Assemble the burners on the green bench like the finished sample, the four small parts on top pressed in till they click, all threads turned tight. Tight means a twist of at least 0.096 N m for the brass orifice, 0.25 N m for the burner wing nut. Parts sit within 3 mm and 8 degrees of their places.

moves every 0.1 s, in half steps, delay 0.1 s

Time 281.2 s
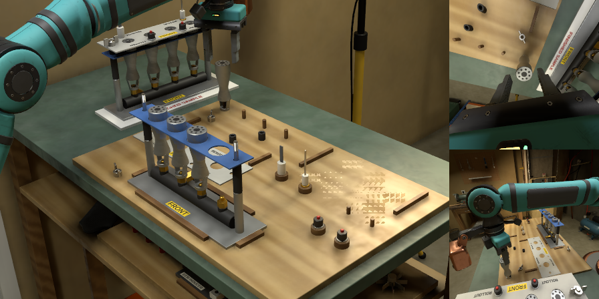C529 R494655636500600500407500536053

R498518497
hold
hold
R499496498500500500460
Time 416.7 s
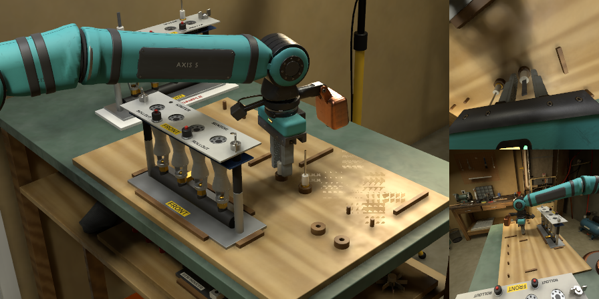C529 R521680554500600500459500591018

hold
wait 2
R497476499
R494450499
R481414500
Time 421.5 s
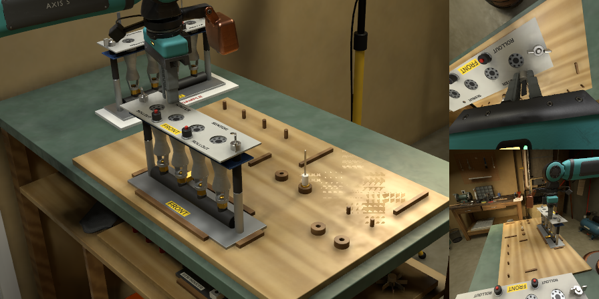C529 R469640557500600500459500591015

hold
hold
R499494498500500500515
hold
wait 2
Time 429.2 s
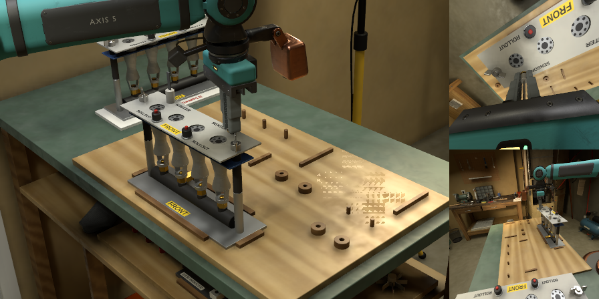C529 R497640522500600500459500591011

hold
R498504501
R498512501
R498516501
R498520501
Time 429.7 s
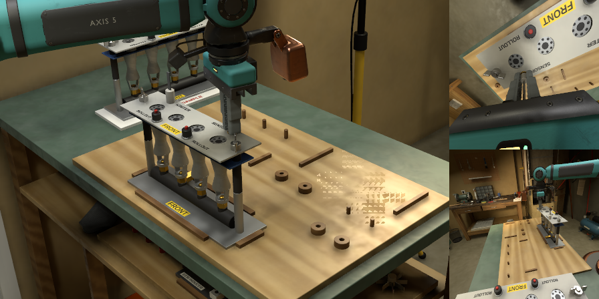C529 R497640522501600500459500591011

R498526501
R498530501
R498532501
R498528501
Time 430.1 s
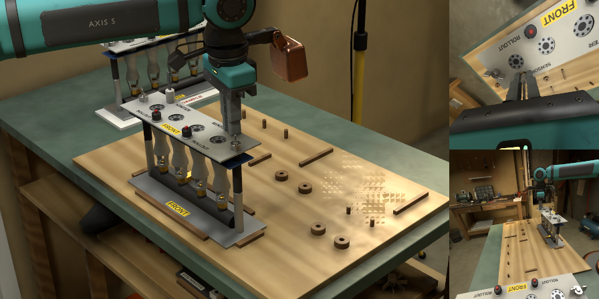C529 R497641522501600500459500591011

R498516501
R498502501
R498496501
R498492501
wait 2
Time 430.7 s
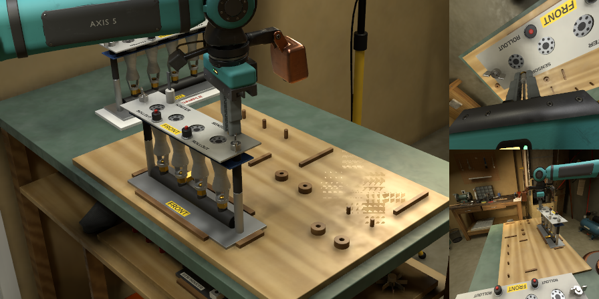C529 R497641522500600500459500591011

R497496499
hold
hold
hold
R497498499500500500500
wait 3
R497498499500500500515
hold
hold
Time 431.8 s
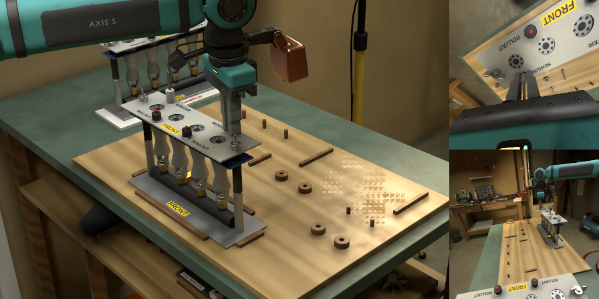C529 R497641522501600500459500591015

hold
R498496501
R498478501
R498450501
R493412497
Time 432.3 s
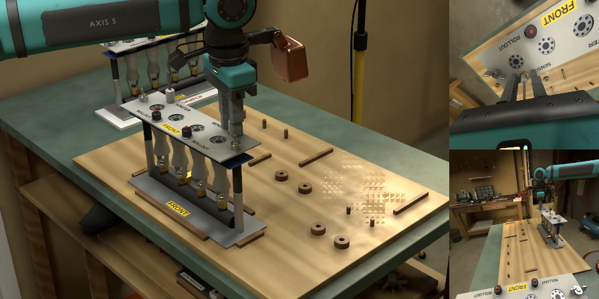C529 R497640522500600500459500591026

R486378492
R468368478
R449378463
R441410454
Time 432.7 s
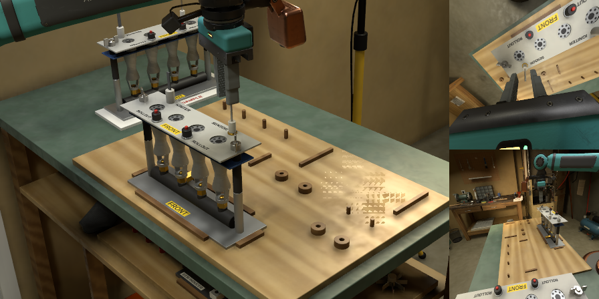C529 R496622520501600500459500591026

R445446456
R462476469
R479492485
hold
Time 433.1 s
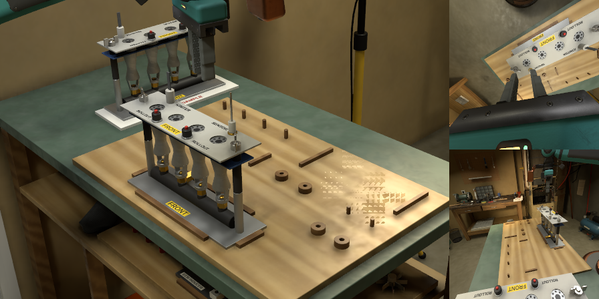C529 R486610513501600500459500591026

hold
hold
hold
hold
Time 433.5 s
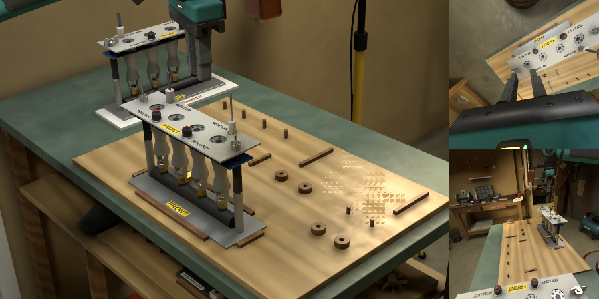C529 R486610512501600500459500591026

hold
hold
hold
hold
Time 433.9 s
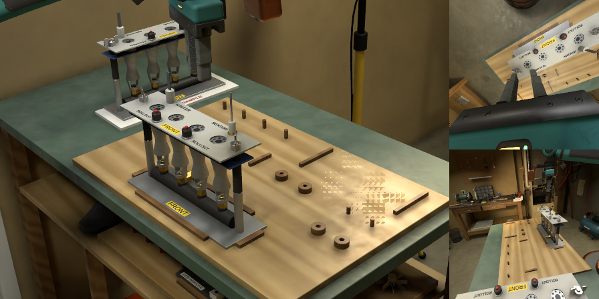C529 R486610512501600500459500591026

done
